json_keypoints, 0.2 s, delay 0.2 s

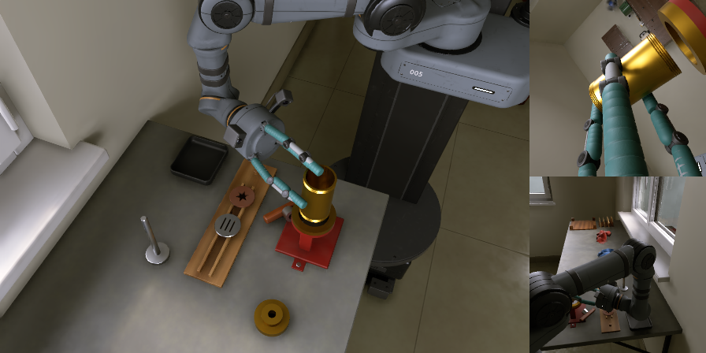R 469 -133 174, 50 86 10, 5 8 -100, 65. Base. Camera 929 -47 826, -55 -21 -81, -37 93 1
{"arm": {"points": [409.7, -236.6, 162.0, 467.0, -136.6, 216.0, 471.4, -129.5, 131.8]}, "base": [0.0, 0.0, 0.000]}

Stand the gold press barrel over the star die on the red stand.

{"arm": {"points": [408.4, -237.1, 149.0, 465.9, -136.8, 198.2, 469.8, -130.3, 124.2]}, "base": [-0.2, 0.0, 0.000]}
